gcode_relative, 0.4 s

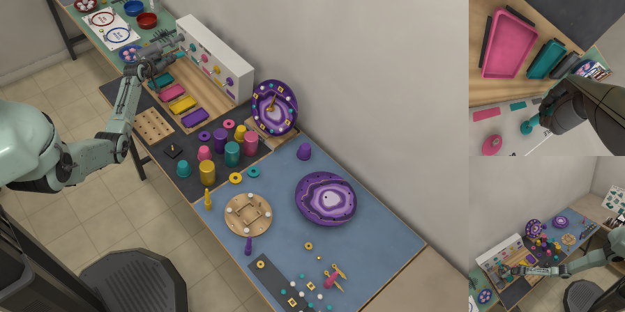R 719 544 116, 99 9 -6, -11 76 -64, 6, tips 19 43 148, 31 65 150, 8 69 150, -13 52 67. Base. Camera 134 -613 1210, 36 44 -82, 78 -62 1

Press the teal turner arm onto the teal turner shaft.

G91 G1 X20.6 Y0.6 Z-0.7 A-0.1 B-1.5 C2.7 S0.0
